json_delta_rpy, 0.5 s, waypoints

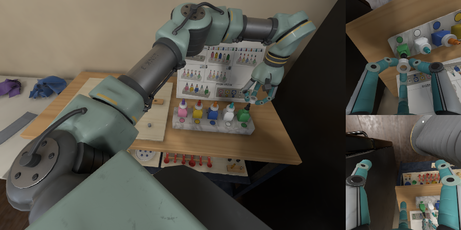R 335 -255 1122, 0 0 -100, 0 100 0, 142, tips 0 -82 147, 71 41 147, -71 41 147. L 606 82 1027, 0 0 -100, -70 71 0, 27, tips 0 22 146, 19 -10 146, -19 -11 146. Base. Head 41 49. Camera 85 50 1402, 50 43 -75, 65 -76 0

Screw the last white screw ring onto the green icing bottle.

{"right": {"position": {"x": 0.2, "y": -0.3, "z": -0.2}}, "left": {"position": {"x": 0.3, "y": 0.6, "z": -31.6}, "grip": 0.08, "thumb": {"thumb_x": 0.0, "thumb_y": -11.2, "thumb_z": -5.0}, "index": {"index_x": -14.4, "index_y": 8.6, "index_z": -7.1}, "middle": {"middle_x": 14.2, "middle_y": 8.9, "middle_z": -7.4}}, "base": {"forward": 0.0, "left": -0.1, "turn_left": 0.0}, "head": {"pan": -0.1, "tilt": 0.0}}
